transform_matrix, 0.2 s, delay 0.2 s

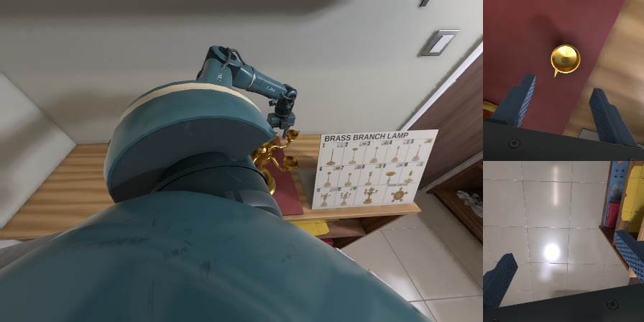R 320 -148 488, 0 0 -100, 0 100 0, 110. L 405 585 112, -1 -1 -100, 99 -15 -1, 62. Base. Head 72 49. Camera 54 74 617, 21 62 -75, 95 -32 0
right matrix: -1.000 0.000 0.001 0.320 0.000 1.000 0.001 -0.148 -0.001 0.001 -1.000 0.488; gripper: 0.110
left matrix: 0.154 0.988 -0.007 0.405 0.988 -0.154 -0.005 0.585 -0.006 -0.006 -1.000 0.112; gripper: 0.062
base: 0.000 0.000 0.000
head: 1.248 0.851

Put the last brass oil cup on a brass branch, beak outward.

right matrix: -1.000 0.000 0.000 0.320 0.000 1.000 0.000 -0.148 0.000 0.000 -1.000 0.488
left matrix: 0.155 0.988 -0.003 0.408 0.988 -0.155 0.000 0.602 0.000 -0.003 -1.000 0.086
